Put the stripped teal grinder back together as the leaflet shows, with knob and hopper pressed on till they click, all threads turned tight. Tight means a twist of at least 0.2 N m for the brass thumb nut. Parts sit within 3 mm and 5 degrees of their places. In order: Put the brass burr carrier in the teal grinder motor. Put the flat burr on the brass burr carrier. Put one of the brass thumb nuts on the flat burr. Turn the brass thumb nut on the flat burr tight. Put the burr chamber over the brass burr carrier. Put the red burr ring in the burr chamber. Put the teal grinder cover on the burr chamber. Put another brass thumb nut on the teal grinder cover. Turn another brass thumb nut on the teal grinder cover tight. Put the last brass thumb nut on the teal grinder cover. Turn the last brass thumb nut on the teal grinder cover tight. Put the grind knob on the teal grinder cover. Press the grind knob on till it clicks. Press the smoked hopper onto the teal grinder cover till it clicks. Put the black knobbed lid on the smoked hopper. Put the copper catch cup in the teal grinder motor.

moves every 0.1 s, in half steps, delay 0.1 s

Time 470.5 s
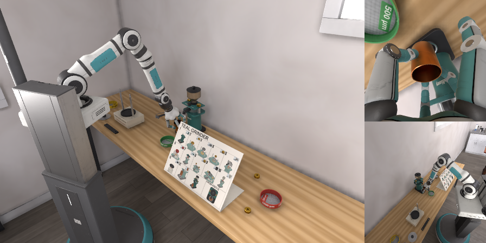C530 R484720615534591525573458554054t500466645i589471645m521529646r479529646l411471645e429570577

hold
hold
hold
hold
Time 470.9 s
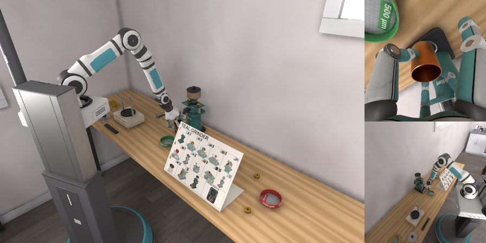C530 R484720615534591525573458553054t500466646i589471645m520529646r479529646l411471645e429570577

R500498500
R503500503
R505502504499500502500
R507502505
R509502504
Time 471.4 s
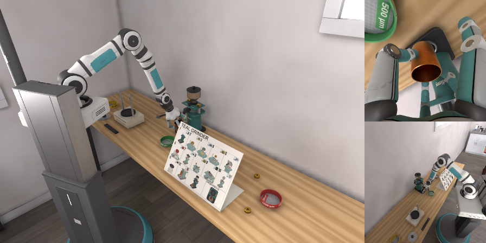C530 R485721616533591524573459554054t500466646i589471645m520529646r479529646l411471645e429570578

R508502506499500502500
R507502505
R507502505
R507502505
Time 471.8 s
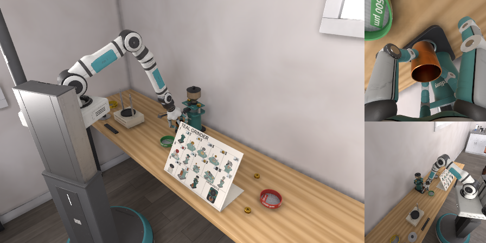C530 R487722618533591524574460554054t500466646i589471645m520529646r479529646l411471645e430572578

R507502505499500502500
R507500505
R507500503
R507502503500500500500m493495497r509495496
